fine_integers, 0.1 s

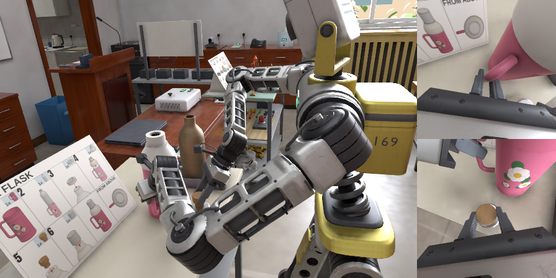R 392 -51 879, 51 26 -82, 45 -89 -1, 42. L 528 5 891, 46 -41 -79, -66 -75 0, 14. Base. Camera 126 748 1441, 25 -88 -40, -97 -25 -6
39159,-5108,87909,-27869,-6583,-8779,4197,52847,544,89135,25913,-9735,8957,1356,0,0,0

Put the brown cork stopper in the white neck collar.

39241,-5235,90059,-27918,-6466,-8795,3198,52837,551,89169,25914,-9765,8928,14,1,1,-1
